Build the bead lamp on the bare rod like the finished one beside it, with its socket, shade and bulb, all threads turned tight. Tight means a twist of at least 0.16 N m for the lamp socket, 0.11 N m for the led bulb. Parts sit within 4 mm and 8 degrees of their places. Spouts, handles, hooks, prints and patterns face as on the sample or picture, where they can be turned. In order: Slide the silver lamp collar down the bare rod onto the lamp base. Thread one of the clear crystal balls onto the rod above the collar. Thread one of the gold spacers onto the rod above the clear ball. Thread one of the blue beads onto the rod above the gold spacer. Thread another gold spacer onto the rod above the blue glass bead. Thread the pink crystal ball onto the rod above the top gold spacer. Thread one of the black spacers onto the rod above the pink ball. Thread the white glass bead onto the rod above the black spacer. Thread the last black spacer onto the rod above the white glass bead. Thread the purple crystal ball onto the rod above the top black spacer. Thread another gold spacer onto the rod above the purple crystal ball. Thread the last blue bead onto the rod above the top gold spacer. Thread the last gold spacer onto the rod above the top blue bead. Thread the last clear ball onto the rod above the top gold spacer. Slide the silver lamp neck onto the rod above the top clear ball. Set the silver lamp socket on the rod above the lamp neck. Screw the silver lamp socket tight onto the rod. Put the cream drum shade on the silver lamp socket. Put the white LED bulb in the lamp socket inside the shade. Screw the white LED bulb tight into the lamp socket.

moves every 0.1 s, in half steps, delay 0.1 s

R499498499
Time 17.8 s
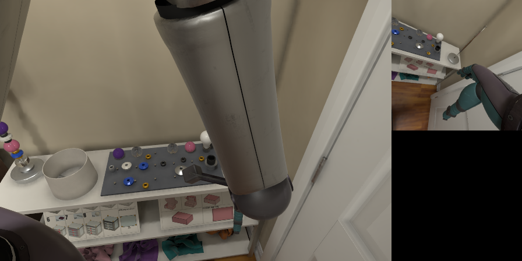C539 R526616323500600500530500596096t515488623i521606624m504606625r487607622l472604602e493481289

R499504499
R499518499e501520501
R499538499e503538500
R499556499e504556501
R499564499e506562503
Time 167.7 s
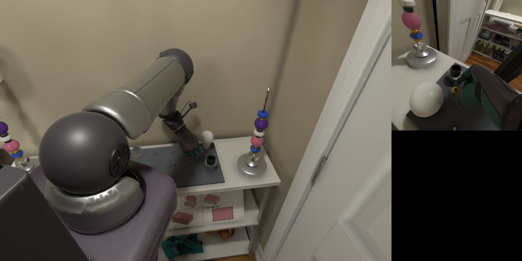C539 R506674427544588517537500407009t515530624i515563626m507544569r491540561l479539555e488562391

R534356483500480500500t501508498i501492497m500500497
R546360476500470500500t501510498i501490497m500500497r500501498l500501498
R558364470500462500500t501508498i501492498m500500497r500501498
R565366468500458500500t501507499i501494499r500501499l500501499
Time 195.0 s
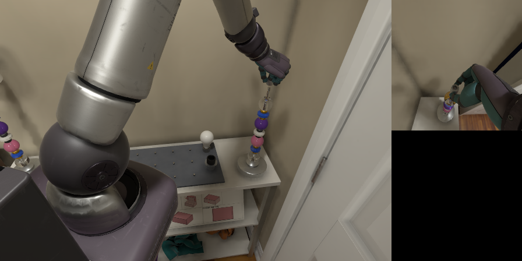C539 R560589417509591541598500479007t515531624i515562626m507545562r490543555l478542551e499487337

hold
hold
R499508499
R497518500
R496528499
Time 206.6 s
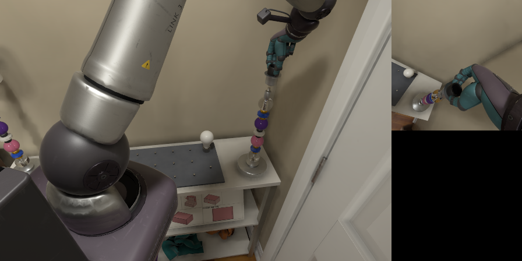C539 R561579418500600500497500600029t515524624i524567625m506568625r490543556l478541551e502491341

R497526500
R499524499
R497516497
hold
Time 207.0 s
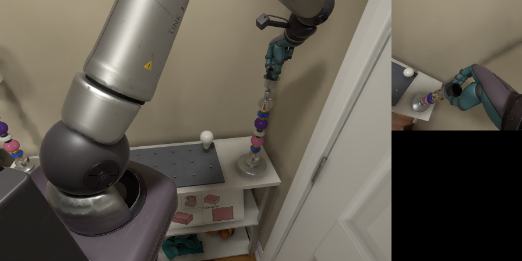C539 R561583418500600500497500600029t515524624i524567625m506568625r490543556l478541551e503492342

hold
hold
R500502497500522500500
R500502497500548500500
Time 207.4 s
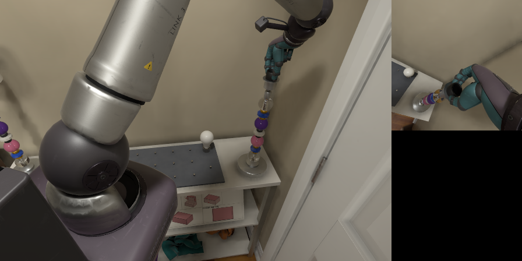C539 R560583419500600500499500600029t515524624i524567625m506568625r490543556l478541551e503492342

R500502497499582501500
R500502497499606501500
R500504497500616500500
R500504497500618500500e365506592
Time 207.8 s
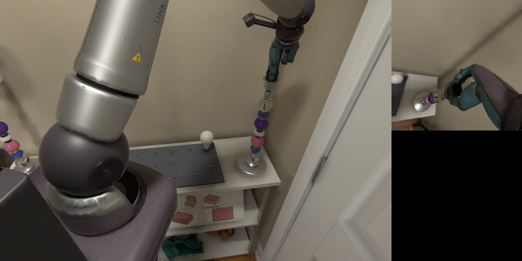C539 R560583419499600499539501592029t515524624i524567625m506568625r490543556l478541551e495489344

R500504497499618499500
R501504496499620499500
R500502497499622499500
R500502497499626496500
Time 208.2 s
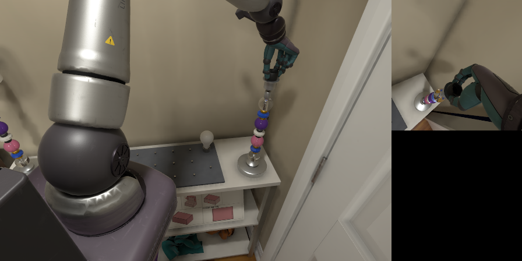C539 R561584418498600500587502550029t515524624i524567625m506568625r490543556l478541551e474491359

R500500497499630496500
R500500497499632496500
R500502497499632499500
R500502497499632499500
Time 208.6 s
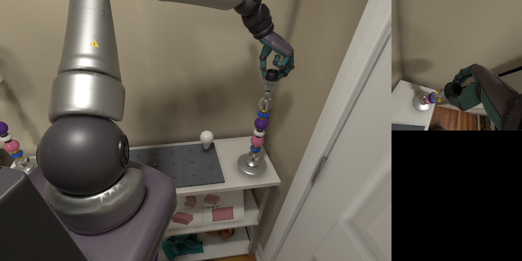C539 R561583419499600501597501474029t514524624i524567625m506568625r490543556l478541551e456517383

R500502497499634499500
R499502496499634499500e611598539
R499502496497624500500t505520495i499491498m500490496
R499502496497606500500
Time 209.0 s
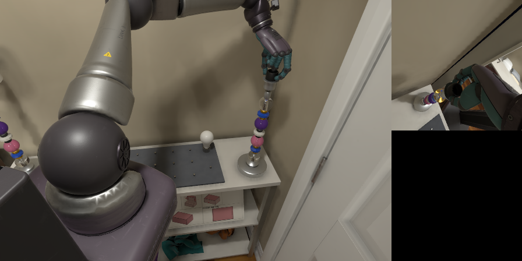C539 R561583419500600501562501422029t513524624i524567625m506568625r490543556l478541551e464529389

R499502496499578501500
R499502496499546501500
hold
hold
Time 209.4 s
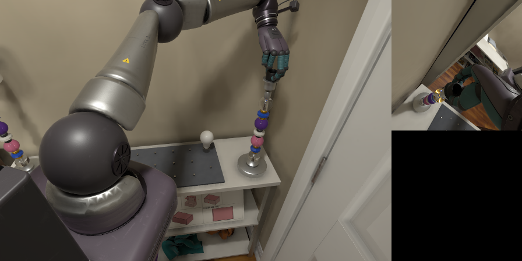C539 R561583418500600500526500403029t514524624i524567625m506568625r490543556l478541551e481537389

hold
hold
R500502497t504515496i498493498m500493497
Rt501505499i499498499m500497499
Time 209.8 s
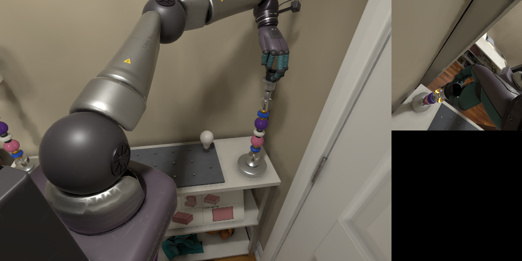C539 R561583418500600500524500403029t514524624i524567625m506568625r490543556l478541551e482537389

R500502497500498500500t500499500i500501500m500501500
R500502497500492500500t500497500i501503500m500503500
R500502497500472500500t500495500i500505500m500505500
R500500497501446501500t500495500i500507500m500507500r500498504l500500503
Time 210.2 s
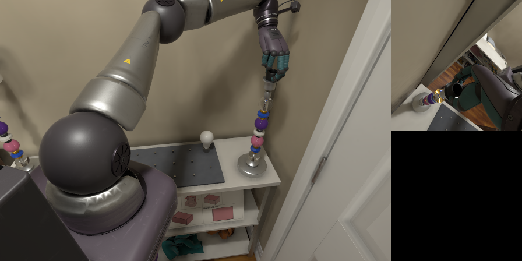C539 R561584418500600500527500404034t514521624i524570625m506571625r490543556l478541551e482537389

R499498499501410501500t500497500m500505500r500499503l500499503
R499496499501382499500t501499500m500502500r500498506l501498506e370442493
R497496497500364497500r500500504l500499503
R497496497500356497500r500500504l500500503
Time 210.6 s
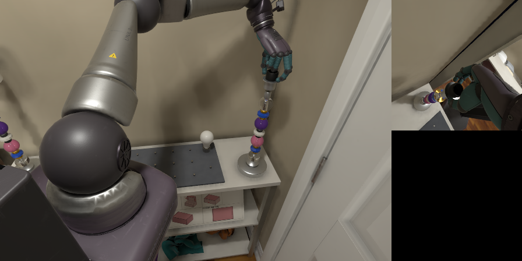C539 R561584419499600501568501427044t515517624i524576625m506576625r490541561l478540556e468531390

R499498496500354497500t500501500r500500502l500500502
R500500494500354497500r500500502
R500500494500356497500r500500502
R499500496501362499500l501500501e595350369
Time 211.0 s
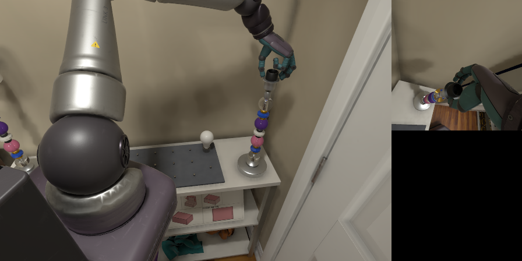C539 R561584418498600500600502507043t515518624i524576625m506576625r490541565l478540558e458507376

R499496499503370497500r500499501
R500492500503380497500r500499501
R500490500504384496500i499500500
R499488501504382499500
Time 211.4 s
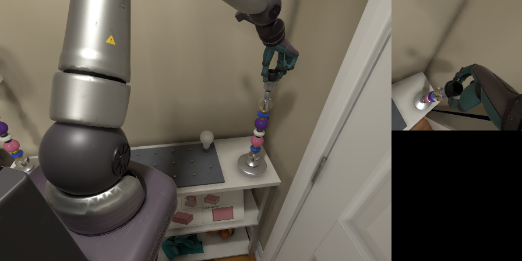C539 R560585418499600498573502569043t515518624i524576625m506576625r490540566l479540559e479489355

R499486501504378499500l500499501e635496408
R499486501506368500500e628522435
R500488500506362500500
R501492499506372500500
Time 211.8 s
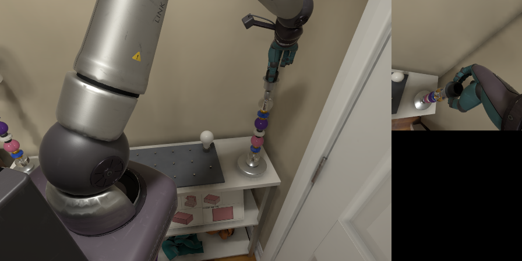C539 R560584419500600498512502599043t515518624i523576625m506576625r490540566l479539560e499490343

R503494497504390501500
R503494494503424503500
hold
hold
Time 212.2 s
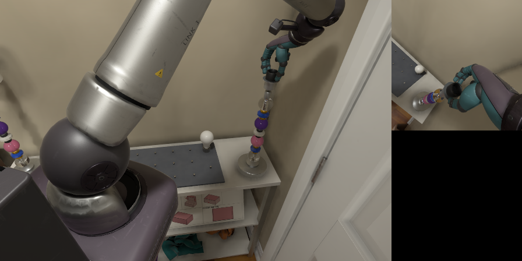C539 R561583418500600500463500593043t515518624i523576625m506576625r490540566l479539560e511498343

R497498497
hold
hold
Rt500504500i500496500m500495500
hold
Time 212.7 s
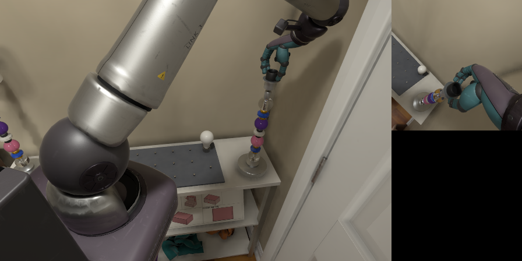C539 R561583418500600500461500592043t515518624i523576625m506576625r490540566l479539560e511498343

Rt500504500i500496500m500495500
Rt500503500i500496500m500495500
Rt500503500i500496500m500495500
Rt500499500i500496500m500501500
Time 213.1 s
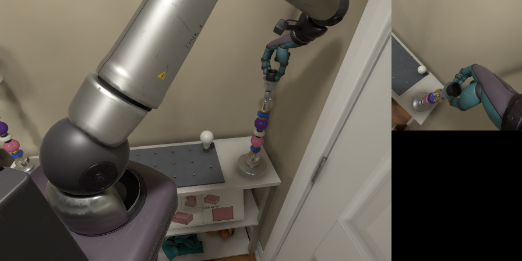C539 R561583418500600500461500592033t515522624i523570625m506570626r490540566l479539560e511498343

Rt500502500i501500500m500498499
Rt501511498i500497499m500494498r500500498l500501498
Rt501516497i499495499m500492498r500500497l501500497
Rt501514497i499494499r500500497l501500497
R499498499500508500500t501514497i499493499m499491498r500500497l501501497
R499498499500532500500r500500497l501500497
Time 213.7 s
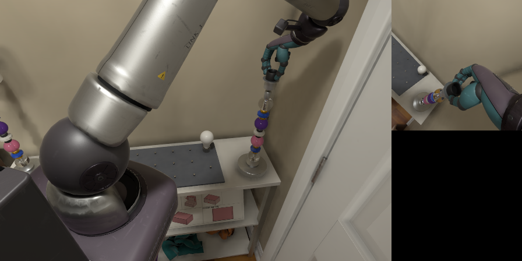C539 R561583418500600500461500592030t515524624i524569625m507569625r490540564l479539557e511498343

R499498499500564500500r500500497l500500498
R499500499500600500500m500492497r500500497l500500498
R499500499500624500500
R499500499499632499500t501516496r500501497l500501498
